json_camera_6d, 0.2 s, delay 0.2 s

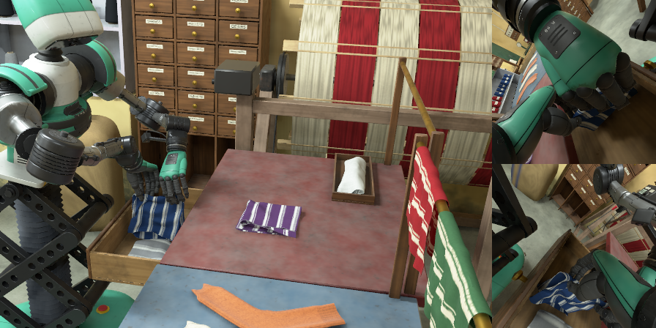R -308 94 1579, 11 93 36, 15 -38 91, 2, tips 15 39 123, 21 57 125, 4 56 125, -13 52 121, -28 54 109. L -210 102 1561, 16 92 34, 22 -37 90, 3, tips 16 -39 124, 21 -57 125, 5 -57 125, -13 -51 122, -28 -53 109. Base. Camera 1513, 3 -92 -39
{"right": {"position": [-0.308, 0.094, 1.579], "rotation": [-0.983, 0.045, 0.180, 0.150, -0.376, 0.914], "gripper": 0.002, "thumb": [0.015, 0.039, 0.123], "index": [0.021, 0.057, 0.125], "middle": [0.004, 0.056, 0.125], "ring": [-0.013, 0.052, 0.121], "little": [-0.028, 0.054, 0.109]}, "left": {"position": [-0.210, 0.102, 1.561], "rotation": [-0.961, 0.073, 0.265, 0.220, -0.375, 0.901], "gripper": 0.003, "thumb": [0.016, -0.039, 0.124], "index": [0.021, -0.057, 0.125], "middle": [0.005, -0.057, 0.125], "ring": [-0.013, -0.051, 0.122], "little": [-0.028, -0.053, 0.109]}, "base": [0.000, 0.000, 0.000]}

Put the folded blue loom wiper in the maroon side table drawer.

{"right": {"position": [-0.302, 0.100, 1.617], "rotation": [-0.982, 0.047, 0.181, 0.151, -0.378, 0.914], "gripper": 0.000, "thumb": [0.015, 0.042, 0.123], "index": [0.021, 0.055, 0.124], "middle": [0.004, 0.055, 0.124], "ring": [-0.013, 0.052, 0.122], "little": [-0.028, 0.055, 0.109]}, "left": {"position": [-0.204, 0.107, 1.600], "rotation": [-0.961, 0.073, 0.265, 0.220, -0.374, 0.901], "gripper": 0.000, "thumb": [0.015, -0.045, 0.123], "index": [0.020, -0.053, 0.124], "middle": [0.005, -0.055, 0.124], "ring": [-0.013, -0.051, 0.122], "little": [-0.027, -0.054, 0.109]}, "base": [0.000, 0.000, 0.000]}
